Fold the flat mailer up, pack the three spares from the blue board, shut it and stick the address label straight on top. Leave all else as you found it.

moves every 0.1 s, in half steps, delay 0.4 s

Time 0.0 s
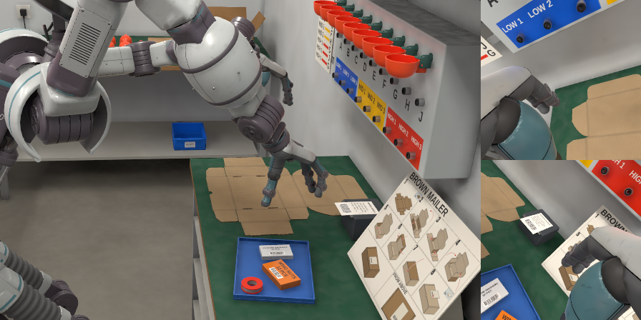C524 R542678591499600500586501551119t521486652i530630654m506630655e453539543 L534666726501600500414501448119t522514652i530370654m506370654e426651780

hold
B499501499
B498504496
B495509492
B493515488
B490519484
B489523480
B487527477
B485530474
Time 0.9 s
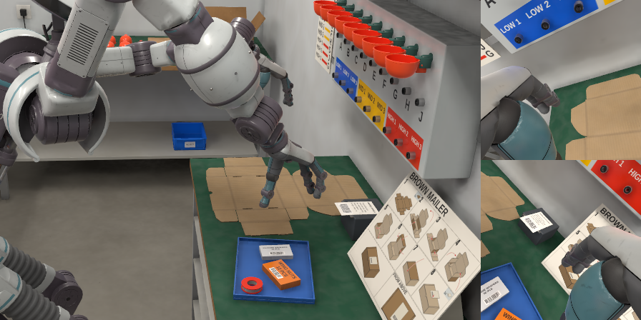C524 R540679590499600500586501550119t521486652i530630654m506630655e450539543 L534666725500600500414500449119t522514652i530370654m506370654e426651780

B483533472
B483535470
B482537468
B481539466
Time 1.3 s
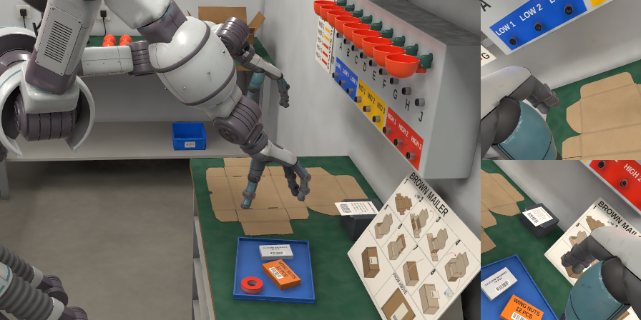C524 R528678586499600500589501546119t521486652i530630654m506630655e436539544 L530666721501600500411501454119t522514652i530370654m506370654e425650782

B481540466
B481539466
B481539467
B482538467
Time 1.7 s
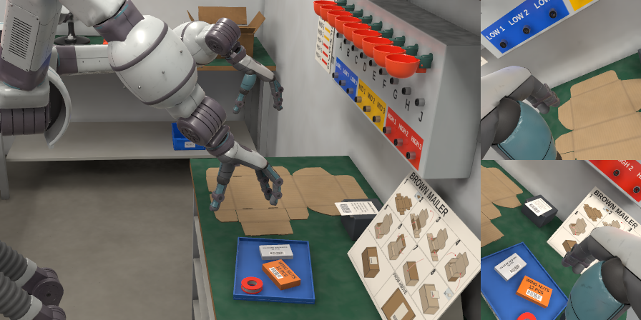C524 R510678581499600500593501538119t521486652i530630654m506630655e415539547 L523666715501600500408501462119t522514652i530370654m506370654e424650785

B483536469
B483534471
B484531473
B486528475
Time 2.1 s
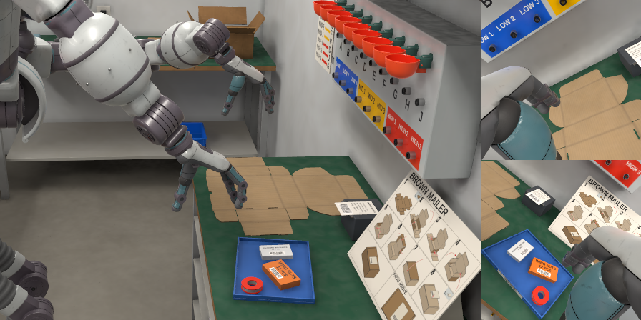C524 R489678577499600500596500528119t521486652i530630654m506630655e391539552 L515666709501600500404501471119t522514652i530370654m506370654e424650788

B488524479
B490520483
B492515487
B495511490
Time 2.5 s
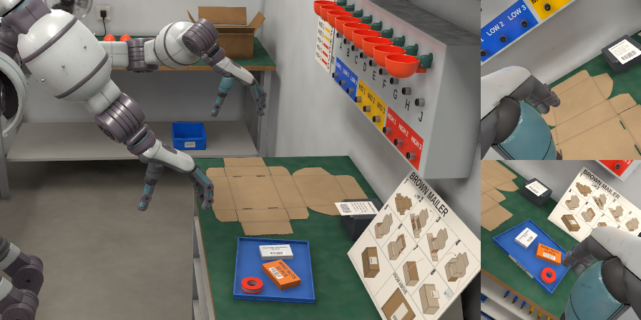C524 R470678575499600500598500520119t521486652i530630654m506630655e370539559 L508666704501600500402501480119t522514652i530370654m506370654e424651791

B497507494
hold
hold
hold
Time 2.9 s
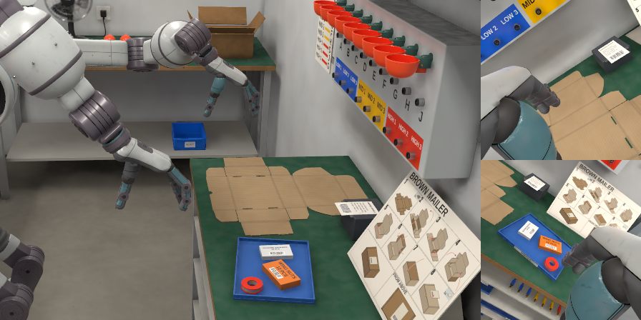C524 R458678575500600500599500515119t521486652i530630654m506630655e358539564 L503666702501600500401501485119t522514652i530370654m506370654e424651793

hold
hold
hold
hold
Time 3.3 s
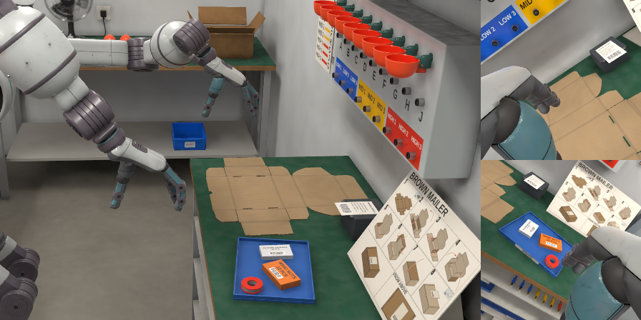C524 R456678575499600500599501513119t521486652i530630654m506630655e356539565 L503666701501600500401501486119t522514652i530370654m506370654e424651794

Li498500500m500515500
Li495500500m500547489
Li493500499m502568461
Li494500499m503555442
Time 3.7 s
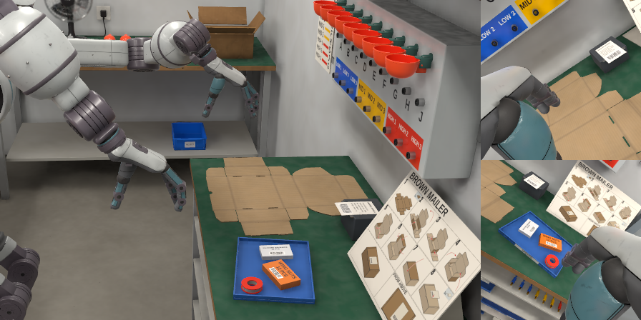C524 R456678575499600500599501513119t521486652i530630654m506630655e356539565 L503666701501600500401501486119t522514652i530370654m506370654e424651794

Lm503527453
hold
Lm500501493
hold
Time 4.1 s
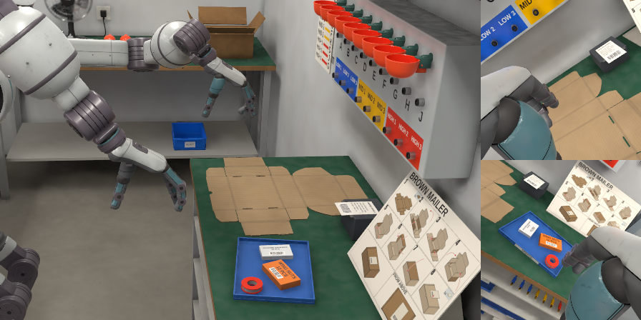C524 R456678575499600500599501513119t521486652i530630654m506630655e356539565 L503666701501600500401501486098t522514652i525371653m505419641e424651794

Lm500500499
Ri499500500m500495500
Ri496500500m500471496
Ri494500499m501438475
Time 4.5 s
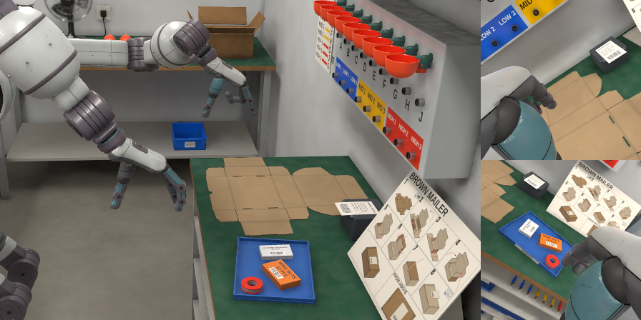C524 R456678575499600500599501513119t521486652i530630654m506630655e356539565 L503666701501600500401501486085t522514652i522371653m509445593e424651794

Ri493500499m502437452
Rm502460449
Rm502485469
hold
Rm501498493
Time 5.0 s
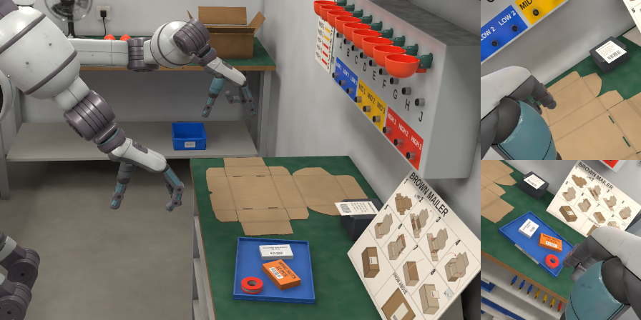C524 R456678575499600500599501513098t521486652i525629653m506581640e356539565 L503666701501600500401501486085t522514652i522371653m509446593e424651794

hold
Rm500500496
hold
R502500499
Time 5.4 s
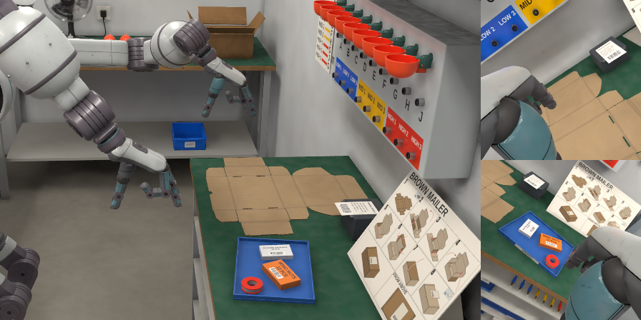C524 R456678575499600500599501513086t521486652i522630653m509555598e356539565 L503666701501600500401501486085t522514652i522371653m509446593e424651794

R505500497501500497500
R508500494
R510498493502502496500
R512498492501502494500
R513498491501502494500
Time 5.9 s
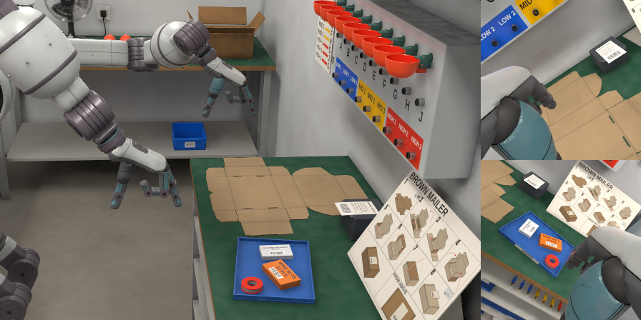C524 R457678574499600500599501513086t521486652i522629653m509555593e356539565 L503666701501600500401501486085t522514652i522371653m509446593e424651794

R515498490500500493500
R518498490502502492500
R518500488502502492500
R522498485503502491500
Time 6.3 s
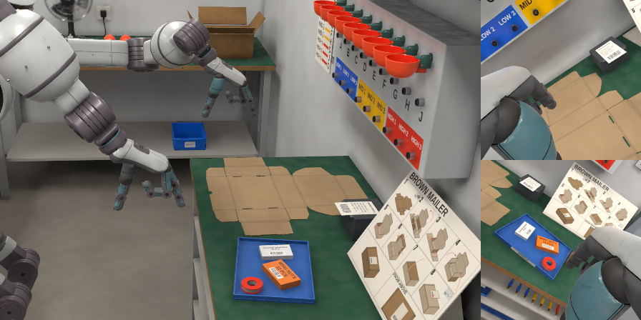C524 R459678573503600501599497512086t521486652i522629653m509555593e355542561 L503666701501600500401501486085t522514652i522371653m509446593e424651794

R523498484502504489500
R525498483502504489500
R525500483502504489500
R528500481502504489500
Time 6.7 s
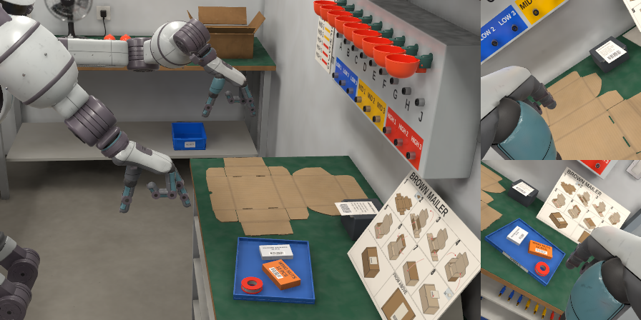C524 R463678571508600502599492511086t521486652i522629653m509555593e352547555 L503666701501600500401501486085t522514652i522371653m509446593e424651794

R528500481502504489500e485550452
R531500482504506488500e483556449
R531502482504506488500e485560450
R532504479503506486500e489562452
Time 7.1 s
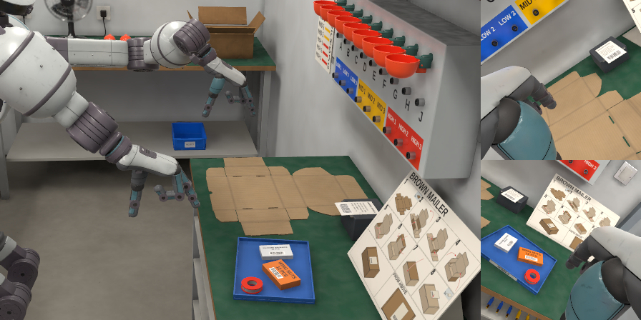C524 R468677568515599504598485509086t521486652i522629653m509555593e351552549 L503666701501600500401501486085t522514652i522371653m509446593e424651794

R534504479503506486500e489566452
R535506481504508488500e492570452
R535508481505508489500e493574454
R537510483503508491500e496578455
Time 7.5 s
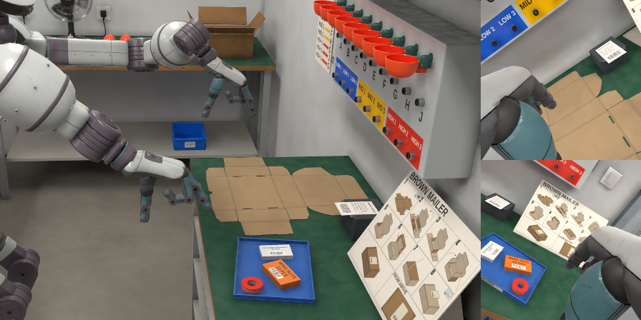C524 R476677563524597506597476504086t521486652i522629653m509555593e347566537 L503666701501600500401501486085t522514652i522371653m509446593e424651794

R538512484502508489500
R539514486504508488500
R538516489505508489500e501590463
R538516491504508492500e508590468
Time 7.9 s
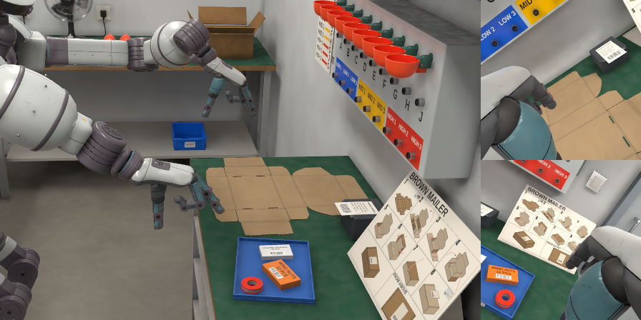C524 R484679559532594507595468498086t521486652i522629653m509555593e347580527 L503666701501600500401501486085t522514652i522371653m509446593e424651794

R540518495504508492500e510592472
R542522498506508494500e514598474
R543524503506508494500e520598479
R543524507506508494500e523598484
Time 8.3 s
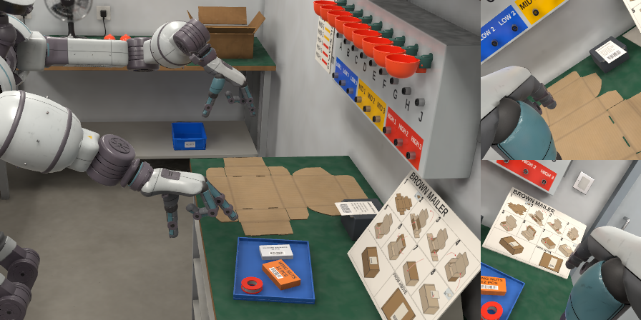C524 R491681557539592508592462493086t521486652i522629653m509555593e347593522 L503666701501600500401501486085t522514652i522371653m509446593e424651794

R544526511507508496500e527598489
R546526518508506497500e530600494
R544528523506506498500
R546528529504504499500
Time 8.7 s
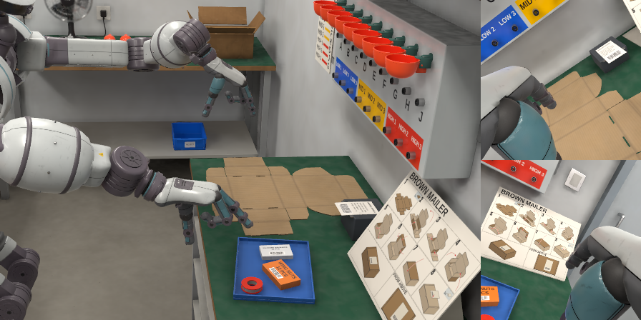C524 R500685557543590509590459486086t521486652i522629653m509555593e351613517 L503666701501600500401501486085t522514652i522371653m509446593e424650794

R545528535506504501500
R547528541508504502500
R546524544507502503500e548582521
R549518547506502501500e551576526
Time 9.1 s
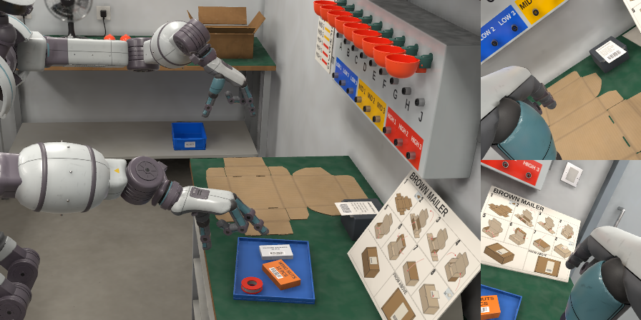C524 R509691560545589512588458480086t521486652i522629653m509555593e357633515 L503666701501600500401501486085t522514652i522371653m509446593e424651794

R552506549504502502500
R554502548502500503500
R556498544498500504500
R554506541494498506500e566562547
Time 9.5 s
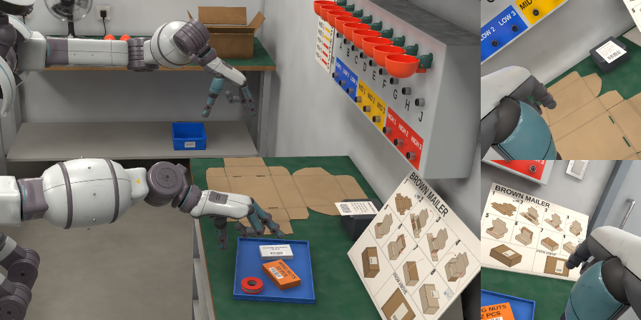C524 R519697569543589516589461476086t521486652i522629653m509555593e367652519 L503666701501600500401501486085t522514652i522371653m509446593e424651794

R548514542492496510500e565560550
R542524544492494513500e566556555
R539526546490492514500e561550555
R536526553490492514500e561544558
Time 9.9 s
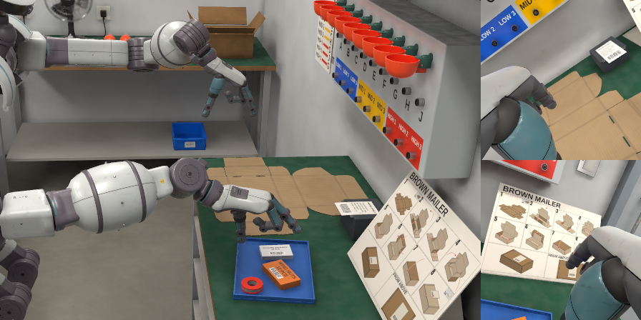C524 R530697578541590517590463475086t521486652i522629653m509555593e380666526 L503666701501600500401501486085t522514652i522371653m509446593e424650794

R532526558488490515500e560540561
R528526563488488515500e557538563
R525522565490486514500e555532564
R521520568493484514500e552528564
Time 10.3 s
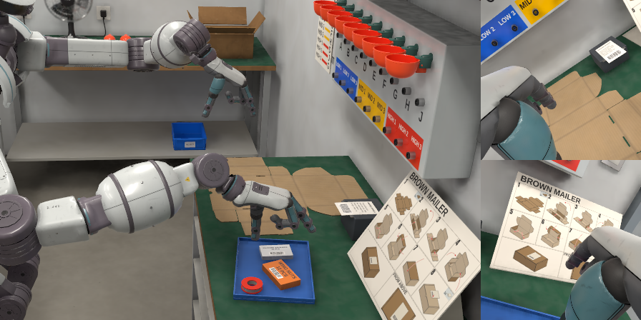C524 R540702589531594513594472482086t521486652i522629653m509555593e397680541 L503666701501600500401501486085t522514652i522371653m509446593e424650794

R519516571493484514500e554524565
R516516574493482514500e551520565
R514510575492482513500e549516566
R511508574492482513500e545512564
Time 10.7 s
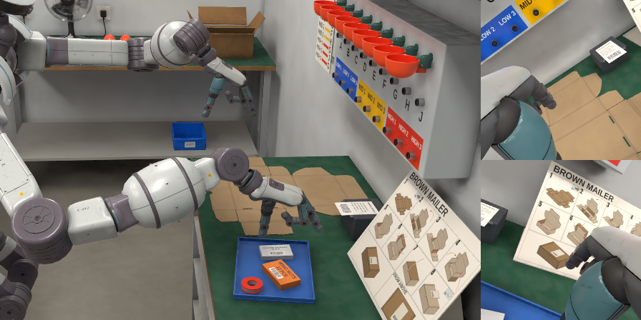C524 R545707600521597509598480492086t521486652i522629653m509555593e406686551 L503666701501600500401501486085t522514652i522371653m509446593e424650794

R507506575493480512500e542508563
R503504573495480513500e539506561
R502500571495480511500e536504560
R501502569495482511500e534504557
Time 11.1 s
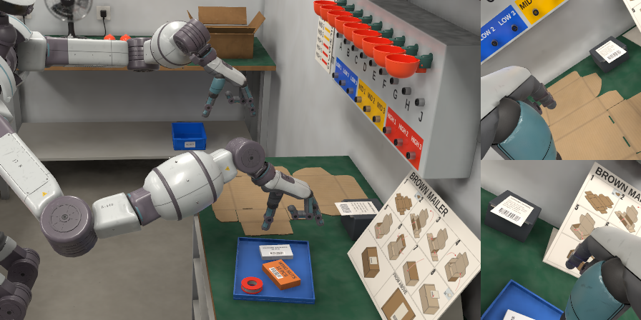C524 R548710615510599505599490505086t521486652i522629653m509555593e416690565 L503666701501600500401501486085t522514652i522371653m509446593e424651794

R501498567495482511500e532500555
R498498562495482511500e529498553
R497496560496482508500e524498549
R495494557497484507500e523496545
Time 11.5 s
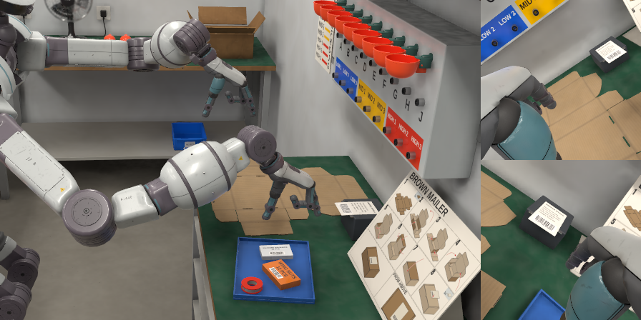C524 R548712630500600502598499520086t521486652i522629653m509555593e424692578 L503666701501600500401501486085t522514652i522371653m509446593e424651794

R494498552497484507500e521498541
R495496547497486507500e519496538
R495494542497486507500e515496536
R494494538499488506500e514494532
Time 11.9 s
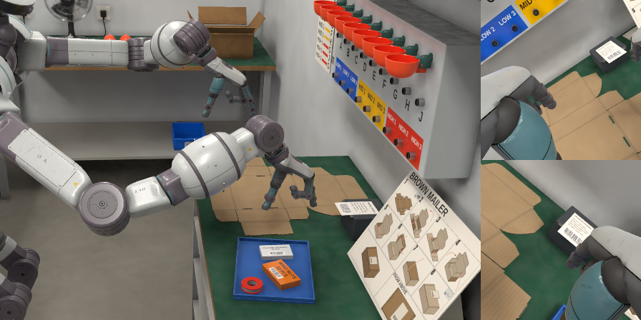C524 R548711645493600497594507534086t521486652i522629653m509555593e432691591 L503666701501600500401501486085t522514652i522371653m509446593e424650794

R494496533498490504500e511496527
R496496527498492504500e510496522
R496496522499492503500e508498519
R497496517499494503500
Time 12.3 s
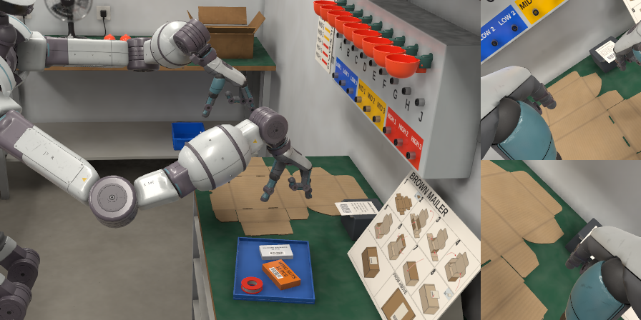C524 R546710654489599495590512542086t521486652i522629653m509555593e434691597 L503666701501600500401501486085t522514652i522371653m509446593e424651794

R498498511
R499500506500498500500
hold
hold
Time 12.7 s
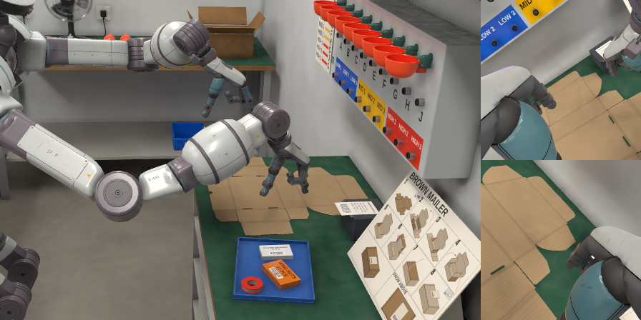C524 R545709660487599493586515549086t521486652i522629653m509555593e437690603 L503666701501600500401501486085t522514652i522371653m509446593e424650794

hold
L501500502
L508500504500502500500
L520502508501506502500e499520496
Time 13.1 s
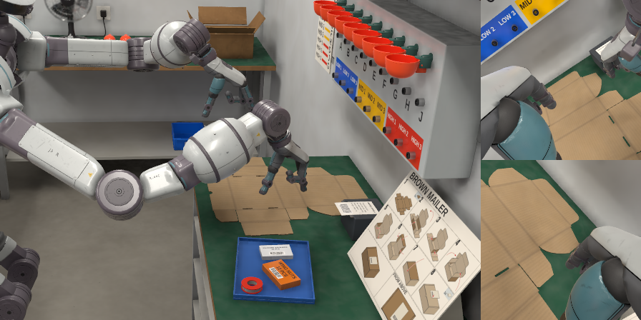C524 R545709661487599492585515550086t521486652i522629653m509555593e437690603 L503666701501600500401501486085t522514652i522371653m509446593e424651794

L536504517499508503500e501532490
L547510526499512503500e500542486
L557516539501514504500e497550485
L564528551501516504500e495560482
L570542564499518506500e492566481
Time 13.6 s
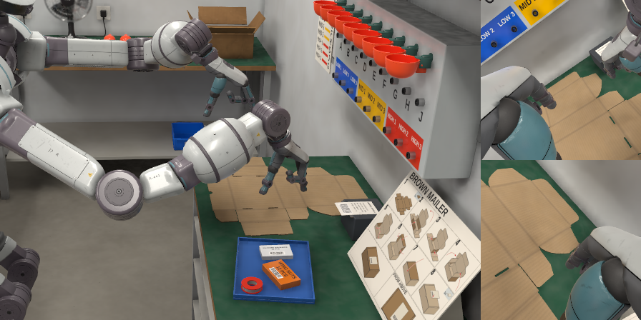C524 R545709661487599492585515550086t521486652i522629653m509555593e437690603 L504666702500600500401500488085t522514652i522371653m509446593e424652793

L569556574499518506500e489570481
R501500502 L563570583502518506500e487572480
L555584586502518506500e484572480
L545594585502518506500e482568481
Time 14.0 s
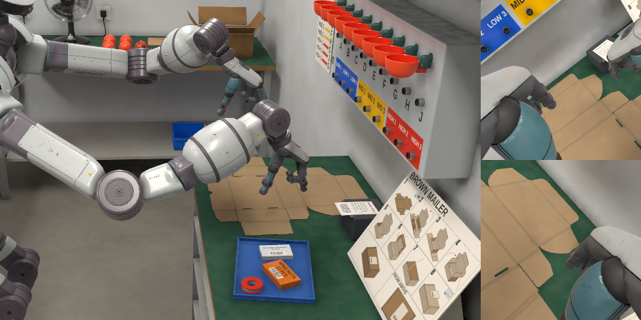C524 R545709661487599492585515550086t521486652i522629653m509555593e437690603 L516669710496600500400496498085t522514652i522371653m509446593e424662790

L533598581502516506500e480564482
L522594572502514506500e482556483
L515580558502510503500e484544487
L507562543502508503500e487532492
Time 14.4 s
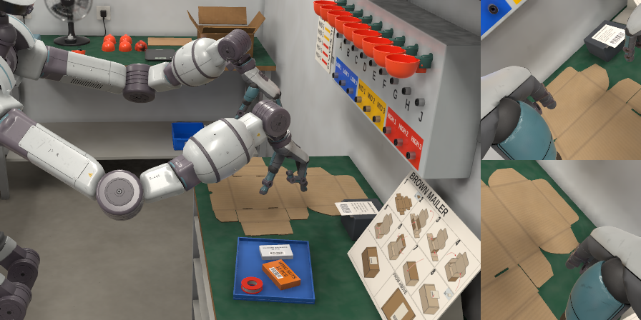C524 R545709661487599492585515550086t521486652i522629653m509555593e437690603 L529683727491600501401491512085t522514652i522371653m509446593e422676785

L502538525e492520496
L501518509
L501502502502500499500
hold
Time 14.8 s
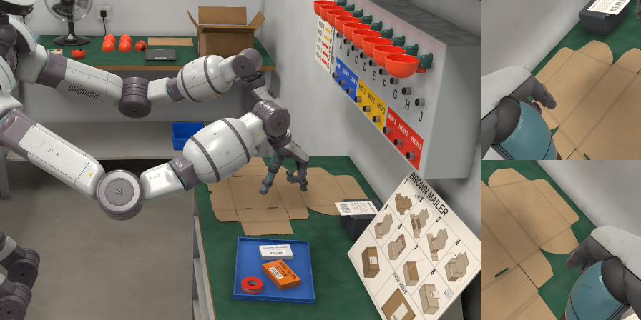C524 R545709661487599492585515550086t521486652i522629653m509555593e437690603 L534703743485599503404485522085t522514652i522371653m509446593e418689781

hold
hold
R500498500 L500498500
R500496500e503504501 L500496500e503504501
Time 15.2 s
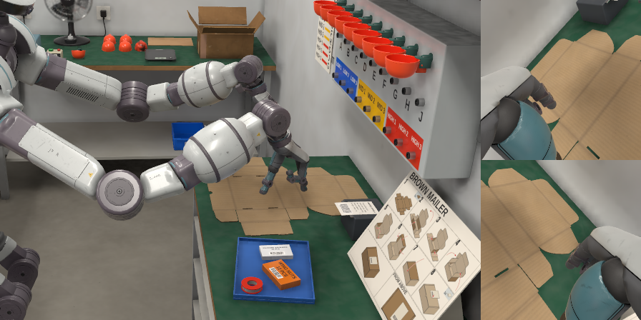C524 R545709661487599492585515550086t521486652i522629653m509555593e437690603 L534707745485599503404484524085t522514652i522371653m509446593e417690781

Re507512500 Le506512501
Re510520501 Le508520502
R502500499e512520499 Le511520502
R502498499e510518501 L500500500e511518502
R500500500e507514500 L500500500e508514502
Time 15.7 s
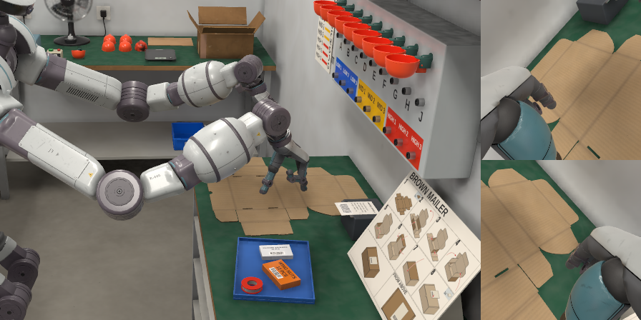C524 R545708661487599492585515550086t521486652i522629653m509555593e437691603 L534707746485599504404484523085t522514652i522371653m509446593e418691781

Re504510499 Le506508501
hold
hold
hold
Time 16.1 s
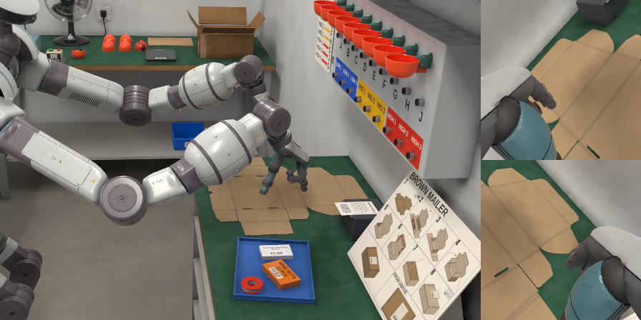C524 R545709661487599492585515550086t521486652i522629653m509555593e439695603 L534707745485599504404484523085t522514652i522371653m509446593e419695782

hold
hold
R500532500t500503501i500490502 L500532500t500497501i500510502
R500560500t500506501i500488502 L501562497t500494501i500512502
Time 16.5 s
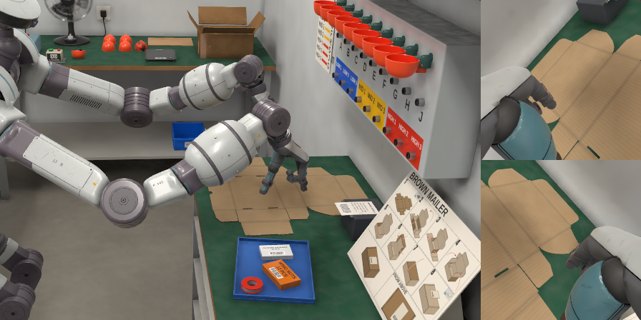C524 R545709661487599492585515550086t521486652i522629653m509555593e439695603 L534707745485599504404484523085t522514652i522371653m509446593e420695782

R500568500t500509501 L501570497t500491501i500510501
R502550499t500510500i500494500 L502550499t500490500i500507500
R499526498t500507500i500495500 L500526500i500505500
R497508499500500500500t500507501i500491501m500500499 Lt500493501i500509501m500500499
Rt500502500i500498500 Lt500498500i500501500m500500501
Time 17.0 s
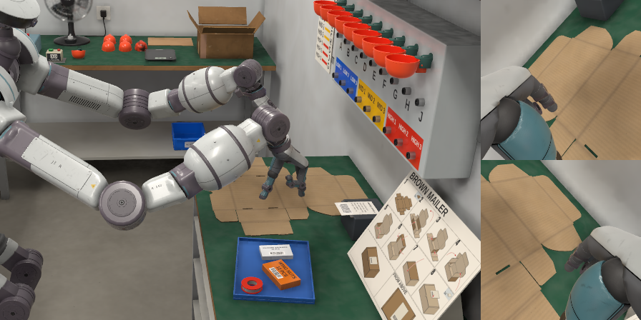C524 R545717661486599492585516550076t522491653i522619654m509555593e437700603 L534715745485599504404484524075t522509653i522381654m509446593e418700781

Rt500503500i500498500 Lt500496500i500501500m500500501
R503506501t500509500i500492500m500500498 L500506500t500498500i500497500
R505528497t500501500i500502500m500500501 L502526496
R507548493m500500501 L503548493m500500499
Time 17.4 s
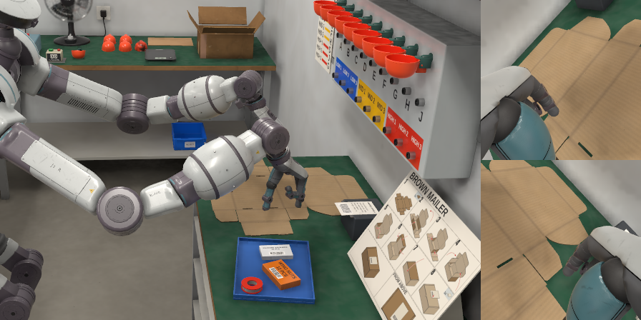C524 R545721661486599492585516550064t522500653i522613655m509555593e436701603 L535720745485599504404484524063t522500653i522388655m509446593e417701781

R507554493 L504552492
R507542496500498500500 L503542493
R504532495 L502530496
R502524496 L501522497
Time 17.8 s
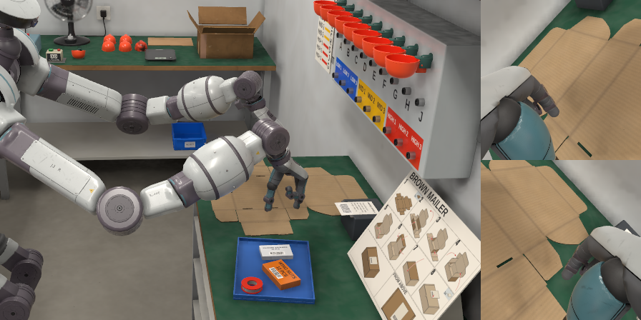C524 R545723661486599492585516550054t522506654i522607655m509555592e436701603 L535721745485599504404484523060t522497653i522387655m509446594e416702781

L500512500
L500506500
hold
hold
